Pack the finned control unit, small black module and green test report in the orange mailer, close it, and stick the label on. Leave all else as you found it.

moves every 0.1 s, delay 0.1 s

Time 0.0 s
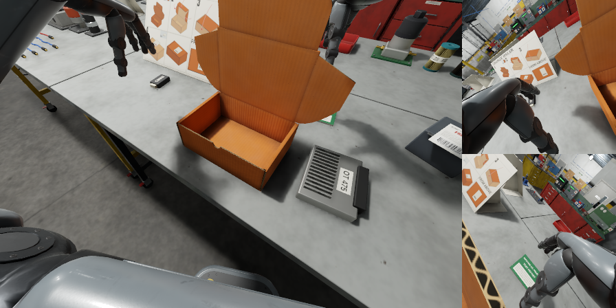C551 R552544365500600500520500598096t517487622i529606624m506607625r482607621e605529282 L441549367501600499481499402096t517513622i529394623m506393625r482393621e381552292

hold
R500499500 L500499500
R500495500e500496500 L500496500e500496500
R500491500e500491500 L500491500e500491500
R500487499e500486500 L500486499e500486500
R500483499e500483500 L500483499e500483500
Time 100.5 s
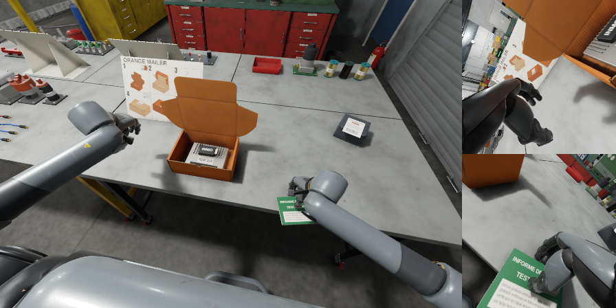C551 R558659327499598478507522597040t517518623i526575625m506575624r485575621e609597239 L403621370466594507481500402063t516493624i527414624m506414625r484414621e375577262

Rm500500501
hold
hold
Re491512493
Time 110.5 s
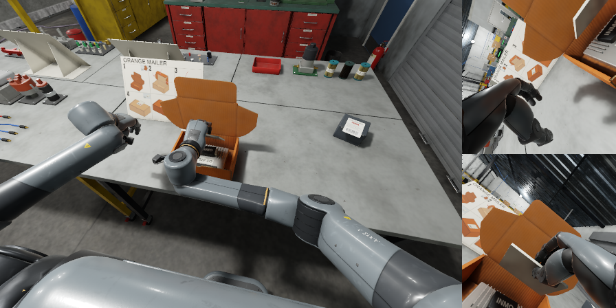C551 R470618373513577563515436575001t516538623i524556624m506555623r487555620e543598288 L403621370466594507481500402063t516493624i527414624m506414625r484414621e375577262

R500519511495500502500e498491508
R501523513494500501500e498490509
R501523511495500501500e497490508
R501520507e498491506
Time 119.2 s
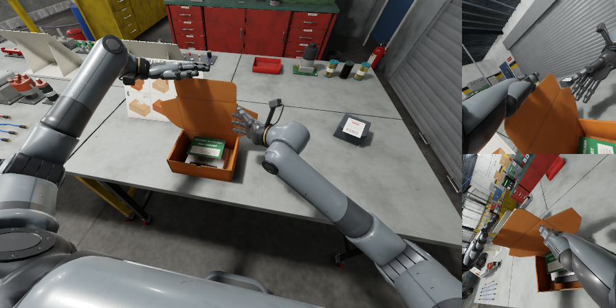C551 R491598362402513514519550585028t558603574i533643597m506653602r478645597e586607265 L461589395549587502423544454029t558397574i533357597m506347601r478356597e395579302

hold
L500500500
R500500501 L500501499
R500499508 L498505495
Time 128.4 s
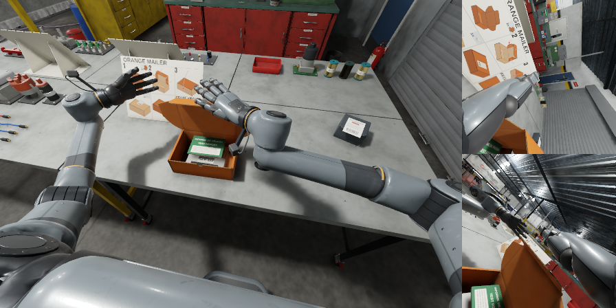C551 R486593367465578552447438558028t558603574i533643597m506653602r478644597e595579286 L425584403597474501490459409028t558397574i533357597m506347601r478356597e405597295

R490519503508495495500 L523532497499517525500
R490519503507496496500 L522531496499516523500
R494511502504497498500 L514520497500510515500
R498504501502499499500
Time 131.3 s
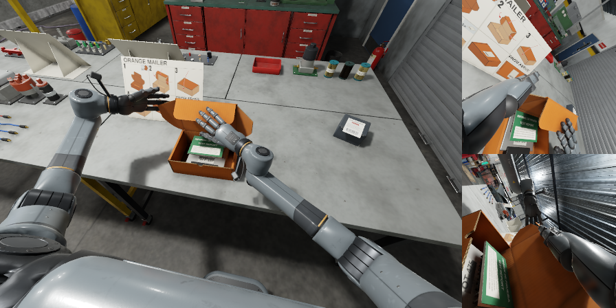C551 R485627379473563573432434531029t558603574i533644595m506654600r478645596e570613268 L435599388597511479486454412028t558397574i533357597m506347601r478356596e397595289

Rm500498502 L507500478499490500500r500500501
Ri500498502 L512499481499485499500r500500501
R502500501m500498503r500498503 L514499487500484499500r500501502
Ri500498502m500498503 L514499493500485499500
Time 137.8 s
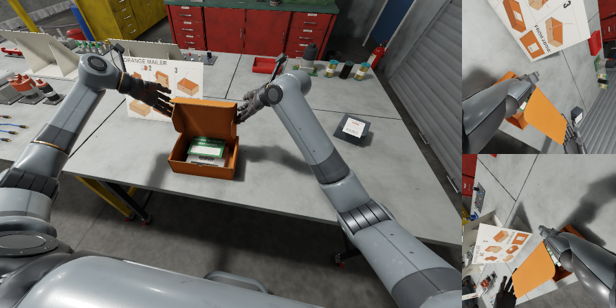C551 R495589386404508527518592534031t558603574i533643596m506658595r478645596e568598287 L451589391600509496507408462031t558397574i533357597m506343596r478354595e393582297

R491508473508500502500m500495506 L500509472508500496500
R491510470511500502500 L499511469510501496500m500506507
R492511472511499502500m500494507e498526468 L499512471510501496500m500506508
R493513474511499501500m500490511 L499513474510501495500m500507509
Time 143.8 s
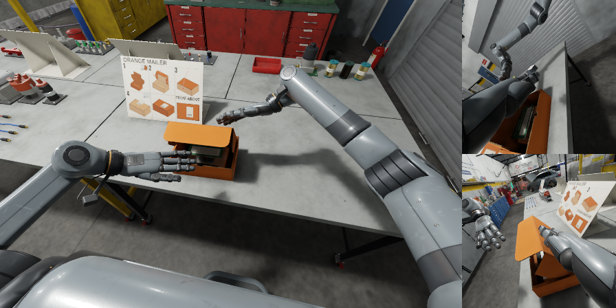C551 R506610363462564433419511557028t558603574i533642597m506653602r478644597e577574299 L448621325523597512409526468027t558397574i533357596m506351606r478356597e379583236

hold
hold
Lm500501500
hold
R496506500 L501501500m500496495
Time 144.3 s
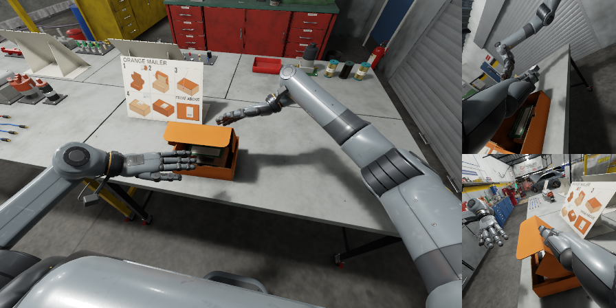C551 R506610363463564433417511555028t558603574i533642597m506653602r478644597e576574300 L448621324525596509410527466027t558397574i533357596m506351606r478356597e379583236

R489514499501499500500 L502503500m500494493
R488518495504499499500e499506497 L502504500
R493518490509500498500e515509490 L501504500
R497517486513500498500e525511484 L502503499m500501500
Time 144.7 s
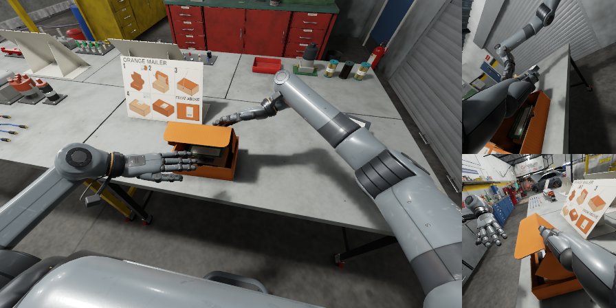C551 R503615362464566434417510555028t558603574i533642597m506653601r478644597e574575299 L449622324525596509410527466027t558397574i533357596m506350605r478356597e379584236

R499518483514500498500 L503503499
R499517483514500498500 L503503500m500497496
R498517484514500498500i500501500 L501504501
R497512489510500498500m500498502 L501512505m500494493
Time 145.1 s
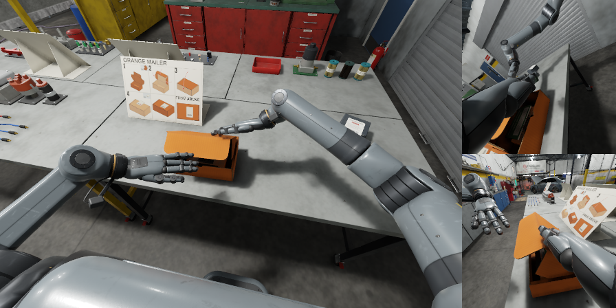C551 R501623356466579449417501556029t558603574i533643596m506654600r478644597e584581292 L449623325525596509410527466026t558397574i533357596m506353608r478356597e379584236

R498505494r500501499 L502523511
R499501498500499500500r500501498 L502526514
Ri500501499m500497503r500500499 L502525514m500501500
Rr500501499 L502520511500499500500
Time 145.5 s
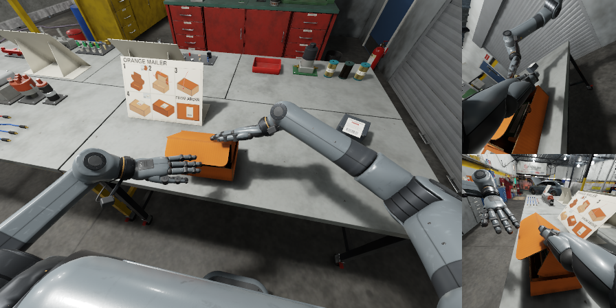C551 R501626354467584457418497556029t558603574i533644596m506654600r478645596e588583289 L450631328525596509410527466027t558397574i533357596m506349605r478356597e380588240

Ri500500499m500497503r500499500 L501515508
Rm500497504r500501499 L501511508m500495493r500500499
Ri500499501 L501508511
Ri500499501r500499500 L502506514
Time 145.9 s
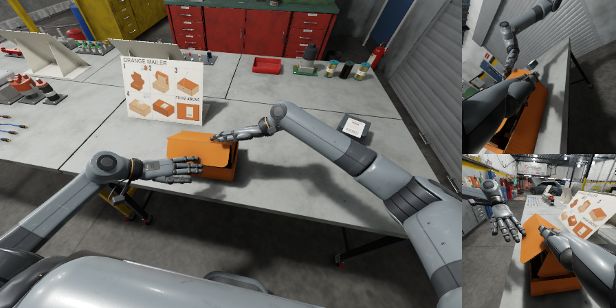C551 R501626354467584457417497556029t558603574i533644595m506653601r478644597e588583289 L451638332525596509410527465026t558397574i533357596m506353609r478356597e382592244

Rm500497503r500500499 L502505515r500501501
Rr500500499 L502503515r500499500
Rr500501500 L502501515r500499500
R500505497503500499500r500500501 L501504510m500501500r500499500
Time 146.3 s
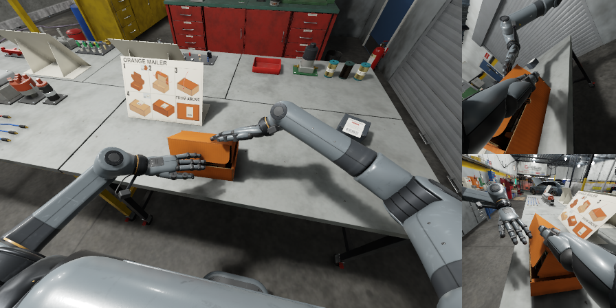C551 R501626354467584457417497556028t558603574i533643596m506653601r478645596e588583289 L452641338525596510410527466027t558397574i533357596m506350606r478357598e383594250

R499512494508500498500r500499501 L500509503m500497496r500499499
R499516492510499498500i500500501m500497504r500500499 L500512498r500501500
R499517491511499498500r500500499 L499514497r500499498
R499517493511499497500r500500501 L499514498
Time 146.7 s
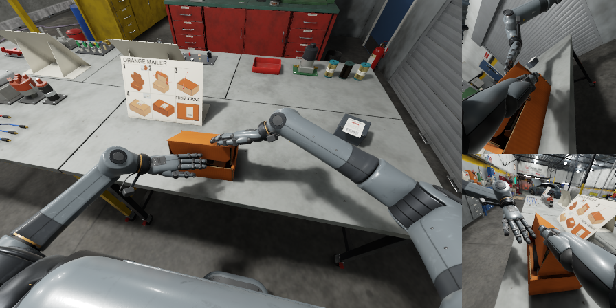C551 R501630353468588465418492556029t558603574i533643596m506654600r478644597e590584286 L452644340525596510410527466027t558397574i533357596m506351607r478358600e384596251

R499518494511499497500i500500499r500500501 L499514498r500496495
R499519494512499498500i500499500 L498509495r500496494
R499521494513500498500r500500499 L498502490r500496493
R499523494514500497500m500496504r500499500 L497493483r500496493
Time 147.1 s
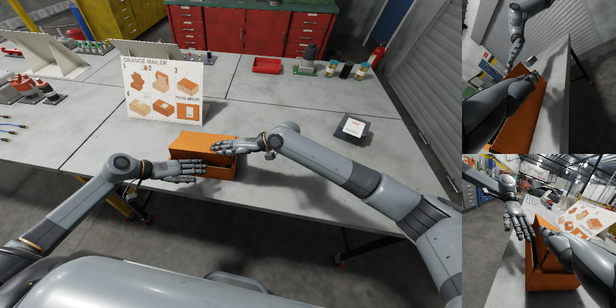C551 R501637351471594481417485554028t558603574i533643597m506653601r478645597e594588281 L452650338525596509410527466027t558397574i533357596m506351606r478359601e386597249

R500525495515499496500i500501498 L496489477r499495492
R500524497515499497500r500497502 L497483476r500499497e495489475
R500523499515500497500i500503496r500502497 L497478478r500500499
R500520499512500498500 L498474483r500499498
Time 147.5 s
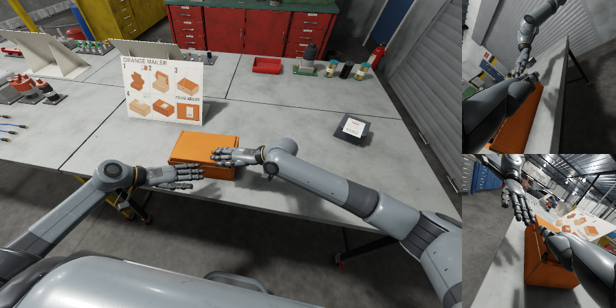C551 R500646350474597502416477550026t558603574i533641599m506651603r478642600e595593275 L451645330525596510410527465027t558397574i533357596m506350606r478357599e384593241

R500517499507499498500r500503495 L499472488r500501500
R500512500503499498500m500499502r500503495 L499473493r500497496
R500507501501500499500m500499501r500503495 L499477496
R500505500m500499501r500502495 L500485498
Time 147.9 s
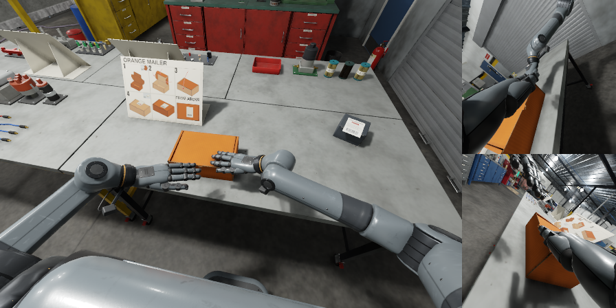C551 R500653350476596514416472546027t558603574i533641599m506652602r478643599e594597271 L450634325525596510410527465027t558397574i533357596m506350606r479361603e380587236

Ri500502498m500499501r500502495 Lm500501500
Ri500502497r500501497 Lm500497496
Rr500500501
Ri500501498r500498504
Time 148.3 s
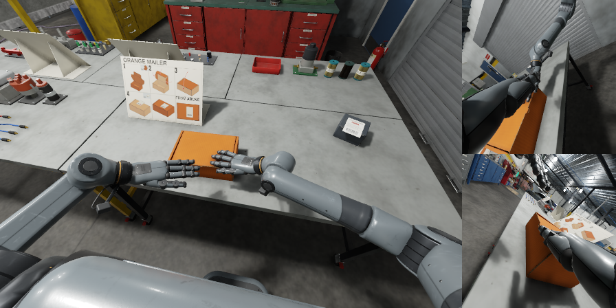C551 R500653350476596515416472546028t558603574i533642598m506653601r478645595e594598271 L450630324525596510410527465026t558397574i533357596m506352608r479359601e380585235

Ri500501497m500497503r500499503
Ri500501497 Lm500496495
Ri500501496m500497503r500500499 L499500501
Rr500498502
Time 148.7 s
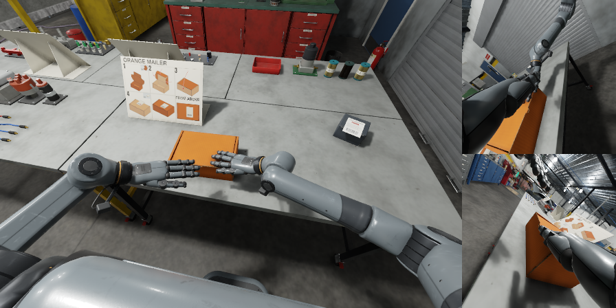C551 R500653350476596515416472546028t558603574i533642598m506653601r478645597e594598271 L450630324525596510410527465027t558397574i533357596m506350606r479359601e380585236

Rr500499500 Lm500501500
Ri500500501m500497504r500500499
R501503500i500501501r500501498 Lm500496495
R502499500i500500502m500498503r500501498 Lm500494493
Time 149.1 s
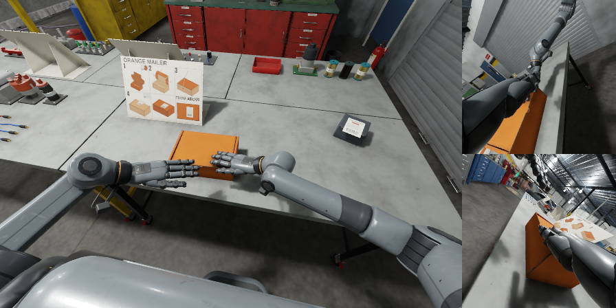C551 R500653350476596515416471546028t558603574i533643595m506653602r478643598e594598271 L449630324525596510410527465026t558397574i533357596m506353608r479359601e380585236

R504488500r500501497
R507476500m500498502r500501497
R508466499m500500499r500500499 Lm500501500
R509462498m500502497
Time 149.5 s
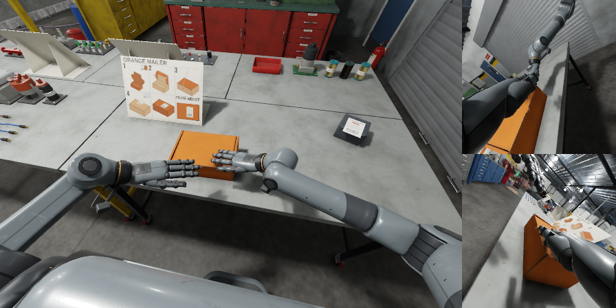C551 R502648350476596514416473546027t558603574i533643596m506651604r478642600e596596270 L449630324525596509410527465027t558397574i533357596m506350605r479359601e380585235

R508465498r500500499 Lm500497496
R506473499r500504495
R503485500 Lm500494493
hold
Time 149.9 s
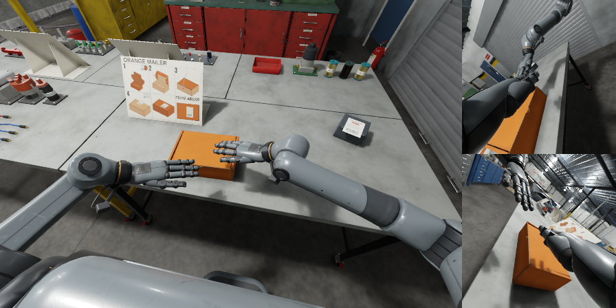C551 R505634349477596514416473546028t558603574i533643597m506652602r479640602e601590271 L449630324525596510410527465027t558397574i533357596m506351607r479359601e380585235

hold
Lm500501500
R500500500
hold
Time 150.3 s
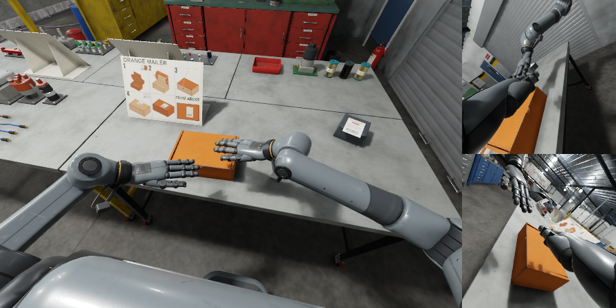C551 R505633349477596514416473546028t558603574i533643597m506653602r478641601e602589271 L449630324525596510410527465026t558397574i533357596m506352607r479359601e380585235

R501500501 Lm500495493
hold
hold
hold
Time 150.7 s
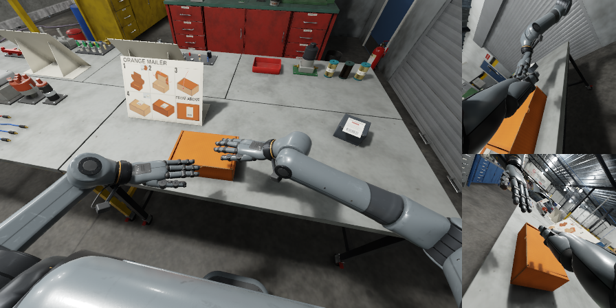C551 R506633350477596514416473546028t558603574i533643597m506653602r478641601e602589271 L449630324525596510410527465027t558397574i533357596m506351607r479359601e380585235

Rt501500500i500499500r500504495
Rt513489507i499494507m500497504
Rt522462524i498486514m500485513r500498502 Lm500501500
Rt508433540i497471522m500474518r502483514 Lm500497496
Rt471414543i497470520m500466516r503472518
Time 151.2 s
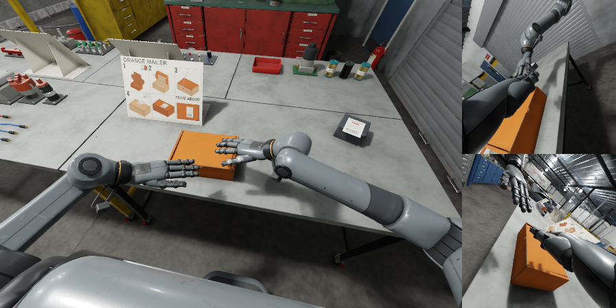C551 R506633350477596514416473546040t577581589i532633607m506643611r479639603e602589271 L449630324525596510410527465026t558397574i533357596m506352608r479359601e380585235

Rt440421525m500474510r503475514
Rt449449508m500483505
Rt475475497m500491501r501493502
Rt490490497m500495500r500495501
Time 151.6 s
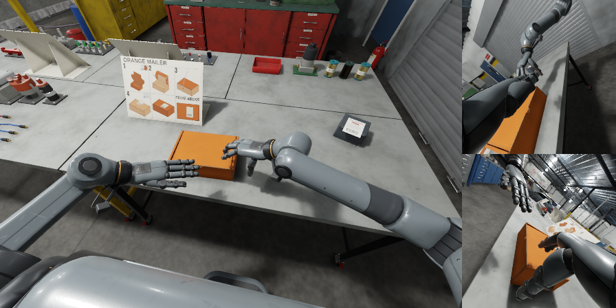C551 R506633350477596514416473546096t523493624i529607623m506610625r482611621e602589271 L449630324525596510410527465027t558397574i533357596m506351606r478359601e380585235

Rm500498500
hold
hold
R513491499511499505500t499505501i499491501m500495500r500496500 L498497501500501500500r500497496
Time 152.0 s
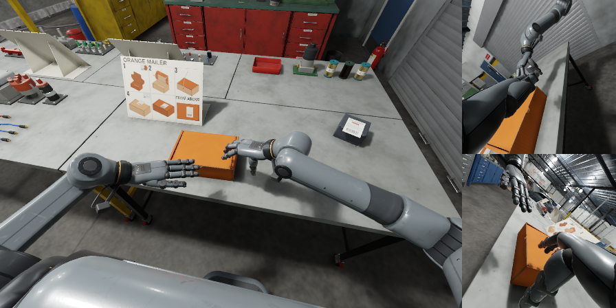C551 R506633350477596514416473546096t518487622i529607623m506607624r482607621e602589271 L449630324525596510410527465027t558397574i533357596m506350606r478359601e380585235

R525482498521498511500t499510502i499486502m500490500r501491500 L496493501499501501500
R531479498525498514500t499512501i499485501m500488500r501489500e530481467 L495491500499501501500
R527481499523498514500t500513500i499488500m500488500r501489500e529462483 L496491500499501501500
R516488500517498511500t500511500i499489500m500488500r501489500e523441509 L496493501499501501500
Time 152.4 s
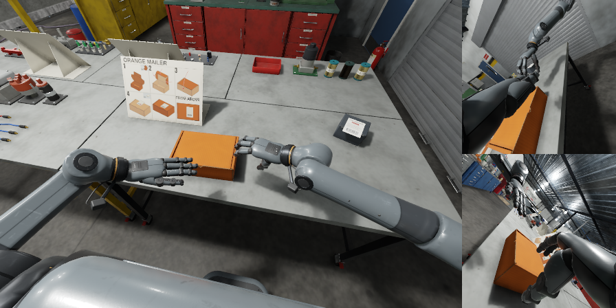C551 R515625350462584539421449532078t517499624i528591625m506596624r483596621e610586261 L447627325524597508409526466027t558397574i533357596m506350606r478359601e379584236

R514493504511501507500t500512500i499489500m500488500r501489500e514435522 L496495502499501501500
R517495507508503505500t500514500i499488500m500488500r501489500e508454513 L495496502
R518493505509502506500t500512500i499488500m500488500r501489500 L496495501
R521489503514501510500t500510500i499490500m500488500r501488500 L497493500499501501500m500501500
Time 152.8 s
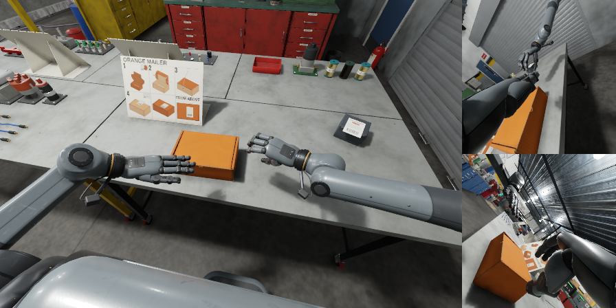C552 R522621352454571554427435523048t517514624i526576625m506580625r484582621e618564264 L446625325523597507409524467027t558397574i533357596m506350606r478359601e378582237

R528486506519503515500t500509500m500490500r501488499 L496491500m500497496
R535486511522506518500t500503500m500495500r501494499 L494490501499501501500
R538487515522508520500t500503500m500497500r500496500 L493490501
R540488518521511521500t500500499i500499500m500499500e494525499 L492489502
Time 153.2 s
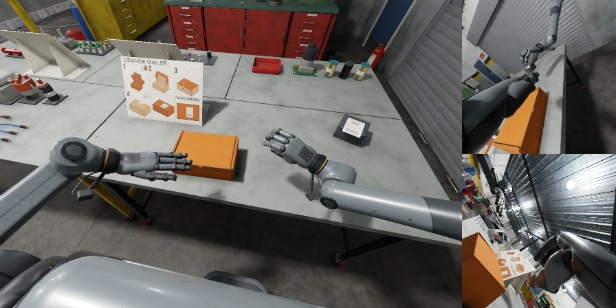C551 R534614356446541573444417505030t517523624i525568625m506570625r485570621e618564262 L443621325522597505408523468027t558397574i533357596m506351606r478359601e377580238

R543490521518514522500t500506499i500496499m500498500e491527502 L493488501m500496495
R548493524514517522500t500499500i500499500m500499500e488530503 L493488501
R550497525510520522500t500504499i500498499m500499499e487529502 L493489501
R551501526505524521500t500500501i500502500m500501500e488526501 L492489501m500501500
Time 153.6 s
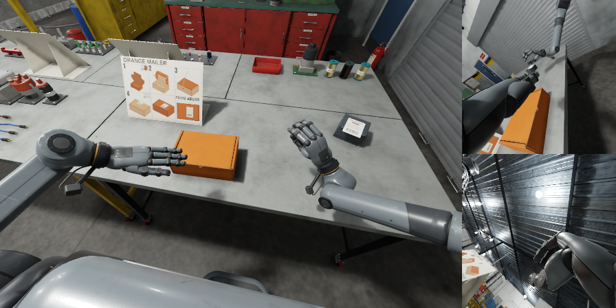C551 R551609364453509588468405493025t517526623i525566624m506568625r485569621e615575262 L441616326522597505408523468027t558397574i533357596m506350605r478359601e376578238

R552505527499526519500e490521499 L492488502501500500500
R552508526494527516500m500500501e493515497 L493489501m500496495
R552510524490528514500e496509497 L493489501m500494493
R552513522486527513500e499504497 L494490501500499499500
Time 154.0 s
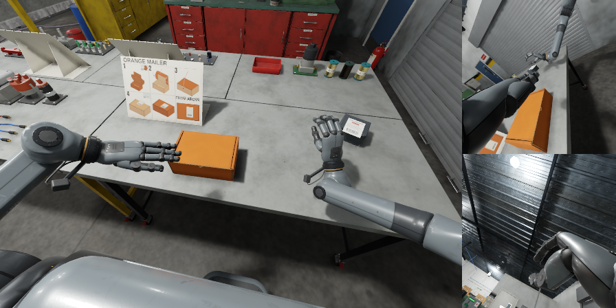C551 R577611376491500600496400500026t517526624i525568624m506568625r485569621e611583262 L437611326522597506408523468026t558397574i533357596m506352607r478359601e376577238

R550516520483526511500e500502498 L495491501501499499500
R551517518480525509500e502497500 L495491501501499499500m500501500
R550518516478524507500e502495503 L495491501501499499500
R550518514477523506500e502492506 L495491500501498499500m500497496
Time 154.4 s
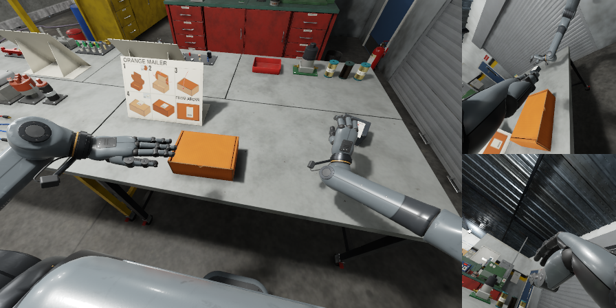C551 R601618384526525593515404522026t517526624i525568624m506568625r485569621e611584262 L435607327524597508409525467026t558397574i533357596m506352607r478359601e376577237

R547519511477521506500e501490509 L495491500m500494493
R544517508479518505500 L495491501501499499500
R534513506483513504500 L495493501m500496495
R517507503490507503500 Lm500501500
